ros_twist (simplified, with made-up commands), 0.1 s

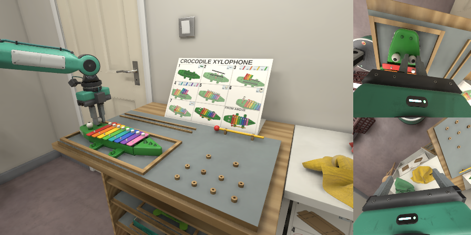R 577 -153 282, 0 0 -100, 10 100 0, 110. L 413 615 67, 1 0 -100, 96 29 0, 20. Base. Camera 197 -109 336, 60 71 -36, 76 -65 -4

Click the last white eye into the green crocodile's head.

right_twist: {linear: {x: 0.000, y: 0.000, z: 0.000}, angular: {x: 0.00, y: 0.00, z: 0.00}}
right_gripper: {position: 0.110}
left_twist: {linear: {x: 0.000, y: -0.008, z: 0.000}, angular: {x: 0.00, y: 0.00, z: 0.00}}
left_gripper: {position: 0.018}
cmd_vel: {linear: {x: 0.000, y: 0.000}, angular: {z: 0.00}}
